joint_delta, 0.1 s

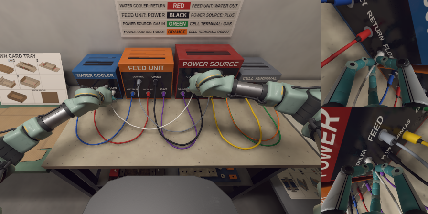R joints 83 38 -89 107 57 -86 -77, 660 -168 135, 81 0 -58, -58 -1 -81, 7, tips 0 -12 144, 6 7 144, -8 11 146. L joints 54 46 -58 104 46 -77 -103, 659 271 64, 81 0 -58, 58 0 81, 7, tips 0 13 143, 4 -7 143, -6 -11 146. Torso joints 341. Base. Head 0 45. Camera 99 1 529, 71 0 -70, 0 -100 0

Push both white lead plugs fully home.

R500493501477493517485500t500514492i481485485m522481481 L508490499477498513487499t500487494i483514487m521519483 B500500500
